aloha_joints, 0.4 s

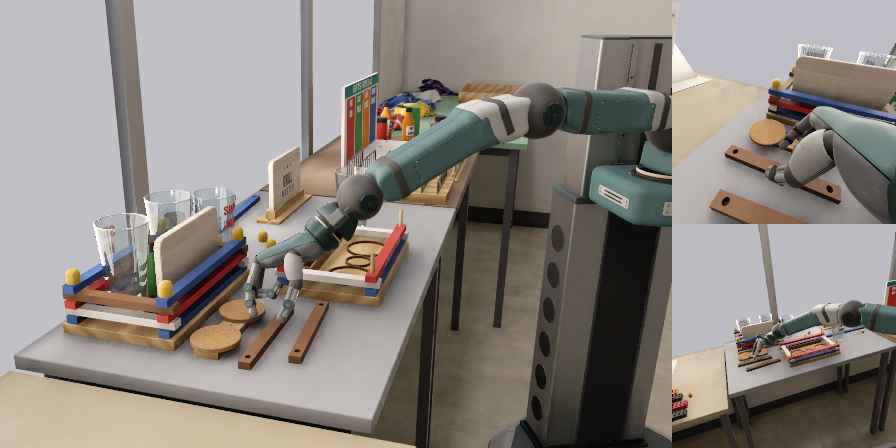R joints 76 77 40 14 49, 299 -809 847, 53 -23 -82, -39 -92 1, 18, tips 15 24 125, 15 70 126, 6 43 74. Torso joints 608. Base. Camera 1246 -832 1312, -94 13 -32, 13 99 1
[1.326, 1.337, 0.695, 0.248, 0.856, 0.18, 0.015, 0.024, 0.125, 0.015, 0.070, 0.126, 0.006, 0.043, 0.074, 0.608, 0.000, 0.000, 0.000]

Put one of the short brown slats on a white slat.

[1.326, 1.347, 0.701, 0.232, 0.856, 0.18, 0.015, 0.023, 0.125, 0.015, 0.070, 0.126, 0.006, 0.043, 0.074, 0.608, 0.000, 0.000, 0.000]
